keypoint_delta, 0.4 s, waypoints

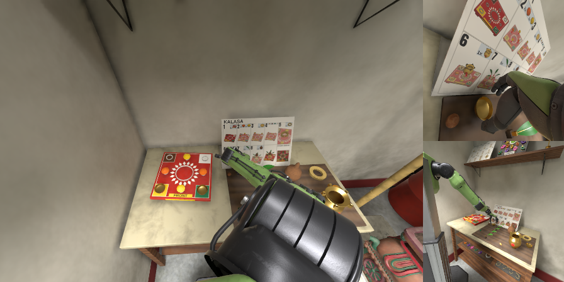R 174 770 555, 20 97 -11, 60 -4 80, 69, tips 15 5 124, 24 89 125, 6 89 125, -10 40 66. Base. Head -50 45. Camera 1592, 0 71 71, 100 0 0

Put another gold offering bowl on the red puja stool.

R502515501495499495497502505t500500500i500500500m500500500r500500500 B500500500
